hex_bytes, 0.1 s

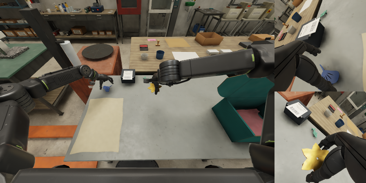R 99 375 347, 0 100 -1, 0 1 100, 63, tips 12 -1 105, 20 76 105, 4 74 105, -8 36 47, -18 35 43. L -233 505 484, 0 100 0, -76 1 -65, 81, tips 13 11 103, 20 -88 105, 5 -90 105, -8 -34 55, -18 -32 50. Base. Head 0 50. Camera 577, 0 77 64, 100 0 0

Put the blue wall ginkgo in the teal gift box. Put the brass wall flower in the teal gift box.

80280480280080080065E8008008008008008008008008008008008008008008007F48228018017FF7F60008008008008008008008008008008008008008008008007FB80C7EA800800
